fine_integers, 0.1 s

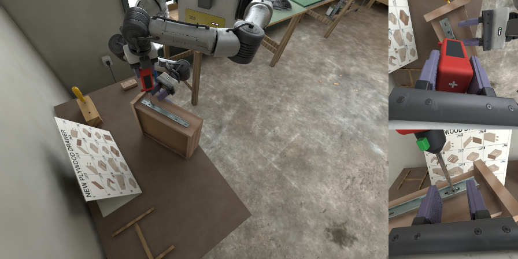R 515 -53 1094, 92 -33 -20, -34 -94 -4, 40. L 551 -59 1253, -12 -15 -98, -77 63 -1, 42. Base. Camera 976 298 1700, -50 -17 -85, -39 92 5
51490,-5264,109373,22516,-4358,18535,3971,55148,-5934,125350,12697,-26818,1342,4188,0,0,0

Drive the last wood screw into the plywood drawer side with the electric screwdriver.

51512,-5280,109386,22510,-4359,18542,3971,55098,-5716,125550,12689,-26822,1341,3210,-1,0,3
